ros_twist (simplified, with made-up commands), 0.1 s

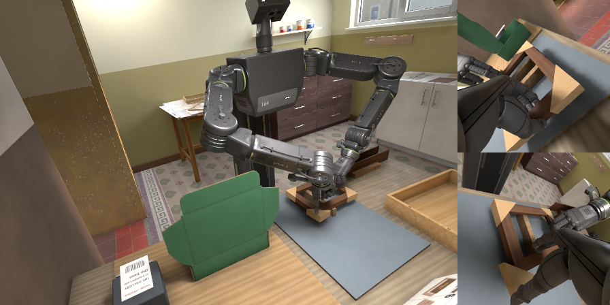R 446 -94 909, 9 -7 -99, -59 80 -11, 78, tips 13 -6 105, 20 84 105, 5 84 105, -8 34 56, -18 32 50. L 375 76 871, 9 0 -100, 0 100 0, 18, tips 14 -24 104, 20 -55 105, 5 -55 105, -9 -36 47, -18 -35 43. Base. Camera 909 -593 1442, -83 36 -43, 46 88 -13

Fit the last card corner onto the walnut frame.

right_twist: {linear: {x: -0.011, y: 0.005, z: -0.003}, angular: {x: 0.01, y: 0.05, z: 0.64}}
right_gripper: {position: 0.078}
right_thumb: {thumb_x: 0.000, thumb_y: 0.000, thumb_z: 0.000}
right_index: {index_x: 0.000, index_y: 0.000, index_z: 0.000}
right_middle: {middle_x: 0.000, middle_y: 0.000, middle_z: 0.000}
right_ring: {ring_x: 0.000, ring_y: 0.000, ring_z: 0.000}
right_little: {little_x: 0.000, little_y: 0.000, little_z: 0.000}
left_twist: {linear: {x: 0.000, y: 0.000, z: 0.000}, angular: {x: 0.00, y: 0.00, z: 0.00}}
left_gripper: {position: 0.004}
left_thumb: {thumb_x: 0.000, thumb_y: 0.000, thumb_z: 0.000}
left_index: {index_x: 0.000, index_y: 0.000, index_z: 0.000}
left_middle: {middle_x: 0.000, middle_y: 0.000, middle_z: 0.000}
left_ring: {ring_x: 0.000, ring_y: 0.000, ring_z: 0.000}
left_little: {little_x: 0.000, little_y: 0.000, little_z: 0.000}
cmd_vel: {linear: {x: 0.000, y: 0.000}, angular: {z: 0.00}}
